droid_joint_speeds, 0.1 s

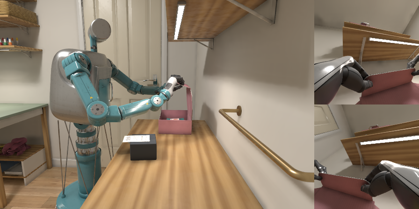R joints 40 30 -33 90 6 24 49, 620 -100 288, 64 76 -12, 19 0 98, 0, tips 13 40 124, 18 53 126, 4 53 125. L joints 49 38 -49 87 31 30 33, 623 109 289, 62 -78 -12, -18 0 -98, 0, tips 14 -39 124, 17 -52 126, 5 -52 125. Torso joints 262. Base. Camera 551 -1184 378, -6 98 -19, 100 6 0

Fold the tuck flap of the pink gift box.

[0.05, -0.03, -0.05, -0.19, -0.04, 0.30, -0.04, 1.00, 0.000, 0.000, 0.000, 0.000, 0.000, 0.000, 0.000, 0.000, 0.000, 0.06, -0.02, -0.10, -0.20, -0.11, 0.30, 0.05, 1.00, 0.000, 0.000, 0.000, 0.000, 0.000, 0.000, 0.000, 0.000, 0.000, 0.000, 0.000, 0.000, 0.00]
